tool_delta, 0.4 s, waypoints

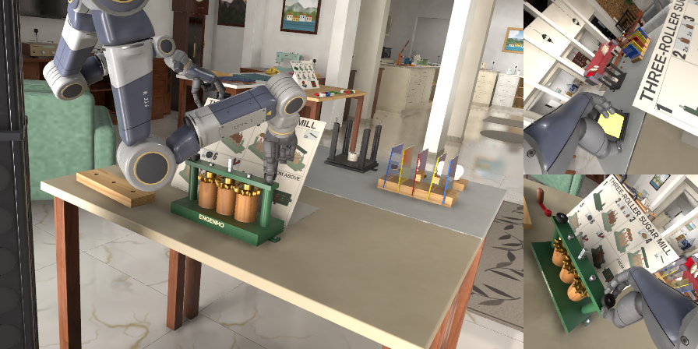R 52 319 1024, 1 100 1, 5 -1 100, 19, tips 14 30 124, 23 64 125, 5 63 125, -10 43 56, -22 42 51. L -152 240 1520, 19 94 29, -92 27 -27, 50, tips 15 -14 125, 24 -79 125, 6 -79 125, -10 -41 66, -21 -39 60. Base. Camera 479, 3 30 95, 99 -10 0

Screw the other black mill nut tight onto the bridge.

R500499502501500544485t501517495i499491497m500491497r499500501l501499501 L500500500500500500499t500499499i500500500m500500500r500500499l499500500 B500500500
